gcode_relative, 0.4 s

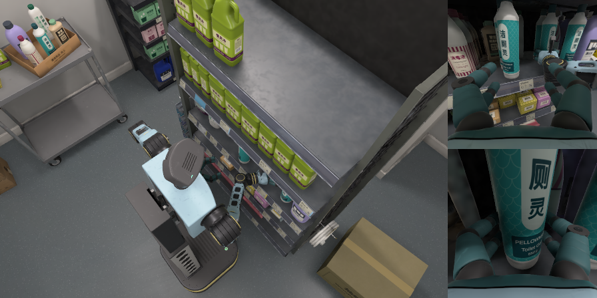R 543 -107 65, 90 -45 0, -45 -90 1, 60, tips 19 -38 130, 19 39 131, -19 38 131, -19 -38 131. L 284 120 105, 94 -34 0, -34 -94 0, 81, tips 19 48 131, 19 -48 131, -19 -48 131, -19 48 131. Base. Camera -105 -503 1655, 28 39 -88, 78 -63 -3

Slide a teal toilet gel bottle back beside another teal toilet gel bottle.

T1 G91 G1 X0.0 Y0.0 Z0.0 A0.0 B0.0 C0.0 S80.8
T1 M100 (thumb) 0.0 -9.9 1.0
T1 M100 (index) 0.0 8.4 0.0
T1 M100 (middle) 0.0 9.6 0.1
T1 M100 (ring) 0.0 -9.7 0.0
T2 G91 G1 X0.3 Y0.1 Z-0.1 A0.0 B0.0 C0.0 S81.0
